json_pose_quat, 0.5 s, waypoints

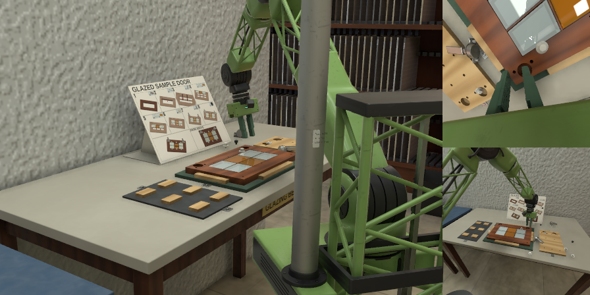R 865 26 58, -16 -17 -97, -37 93 -10, 23. Base. Camera -910 575 497, 94 -23 -25, -24 -97 0
{"arm": {"position": [0.865, 0.026, 0.058], "rotation": [0.095, 0.181, -0.976, 0.069], "gripper": 0.023}, "base": [0.000, 0.000, 0.000]}

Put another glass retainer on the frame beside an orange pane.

{"arm": {"position": [0.922, -0.023, 0.055], "rotation": [0.217, 0.400, -0.875, 0.163]}}
